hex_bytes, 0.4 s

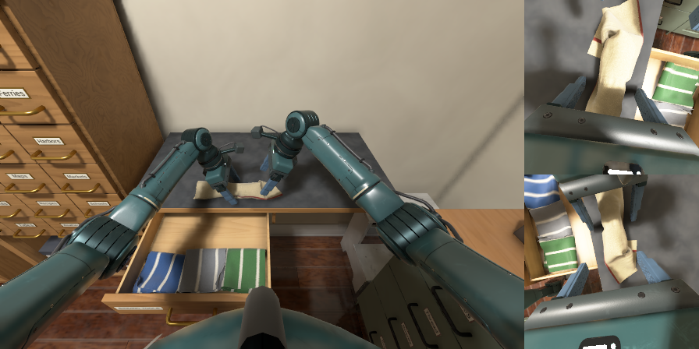R 8 434 461, -41 91 7, -1 -8 100, 86. L -89 496 479, 38 92 5, -1 5 -100, 88. Base. Head 0 42. Camera 1379, 0 67 74, 100 0 0

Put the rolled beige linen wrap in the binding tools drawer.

85184C89081F81F8103737A57EC7D57FF7F2801321800800800800800
